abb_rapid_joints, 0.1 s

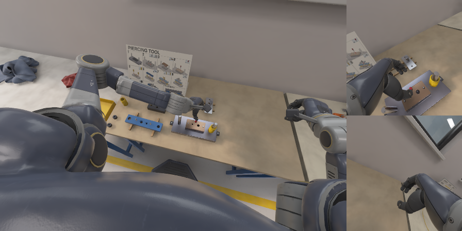R joints 102 54 -82 125 33 -65 32, 442 -400 273, 33 -10 -94, 89 -29 34, 30, tips 15 24 125, 24 69 125, 7 70 125, -10 40 66, -22 39 59. L joints 26 77 -111 110 30 -56 104, 419 -44 154, -7 -35 -93, -99 17 1, 55, tips 15 -12 125, 24 -81 126, 7 -82 126, -10 -40 66, -21 -40 59. Torso joints 710. Base. Head 14 62. Camera 96 15 692, 45 12 -88, 24 -97 0
T_ROB_R: MoveAbsJ [102.1,54.2,-82.3,125.0,33.2,-65.4,32.2], vmax, fine, tool0;
T_ROB_R: g_MoveTo 30.1;
T_ROB_R: Set_thumb [15.1,24.2,124.6];
T_ROB_R: Set_index [23.7,68.9,125.1];
T_ROB_R: Set_middle [6.6,69.6,125.4];
T_ROB_R: Set_ring [-9.9,40.3,65.7];
T_ROB_R: Set_little [-21.6,38.9,59.1];
T_ROB_L: MoveAbsJ [25.8,77.4,-111.0,110.3,29.7,-55.7,104.4], vmax, fine, tool0;
T_ROB_L: g_MoveTo 54.9;
T_ROB_L: Set_thumb [14.6,-11.6,124.5];
T_ROB_L: Set_index [24.2,-81.4,125.7];
T_ROB_L: Set_middle [6.7,-81.6,125.6];
T_ROB_L: Set_ring [-10.1,-40.3,65.7];
T_ROB_L: Set_little [-21.4,-39.5,58.8];
Set_torso [710.4];
Set_base [0.0,0.0,0.0];
Set_head [14.2,62.0];

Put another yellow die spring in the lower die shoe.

T_ROB_R: MoveAbsJ [101.9,54.4,-81.9,125.0,33.5,-65.6,32.2], vmax, fine, tool0;
T_ROB_R: g_MoveTo 30.5;
T_ROB_R: Set_thumb [14.4,23.7,124.6];
T_ROB_R: Set_middle [6.5,70.0,125.4];
T_ROB_R: Set_ring [-10.0,39.9,65.1];
T_ROB_R: Set_little [-21.1,39.2,59.2];
T_ROB_L: MoveAbsJ [37.6,81.8,-114.0,112.6,33.2,-46.7,98.0], vmax, fine, tool0;
T_ROB_L: g_MoveTo 54.8;
T_ROB_L: Set_thumb [14.7,-11.5,124.5];
T_ROB_L: Set_index [24.2,-81.6,125.7];
T_ROB_L: Set_middle [6.7,-81.7,125.6];
T_ROB_L: Set_ring [-10.1,-40.1,65.5];
T_ROB_L: Set_little [-21.4,-38.7,59.3];
Set_torso [708.9];
Set_base [-0.1,0.0,0.0];
Set_head [14.2,61.9];
